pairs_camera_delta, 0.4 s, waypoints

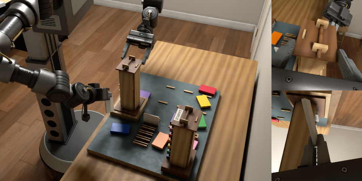R -114 18 1184, 45 1 89, -89 8 45, 4. L -9 -130 1195, -34 88 -32, -92 -25 30, 81. Base. Camera 1756, 0 -77 -64

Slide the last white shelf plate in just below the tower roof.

R: position x=-37 y=-51 z=+30 rotation rx=+3.4 ry=+6.5 rz=-29.4 grip=-4 | L: position x=+0 y=+0 z=+0 rotation rx=-0.1 ry=+0.0 rz=-0.1 grip=-10 | base forward=+0 left=+0 turn_left=+0.0
